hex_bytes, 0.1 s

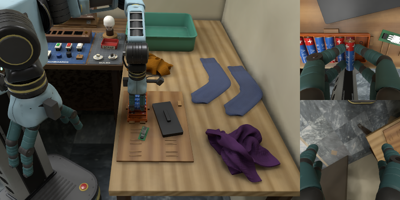R -189 397 331, 0 100 0, 50 0 87, 112, tips 19 -66 131, 19 66 131, -19 66 131, -19 -66 131. L -28 637 711, 0 100 0, 0 0 -100, 12, tips 19 14 130, 19 -14 131, -19 -14 131, -19 14 131. Base. Camera 691, 2 65 76, 100 -3 0

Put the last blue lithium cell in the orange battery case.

8008008008008008000008008008008008008008008008008008008008007FF82D800800800FFF800800800800800800800800800800800800800800800
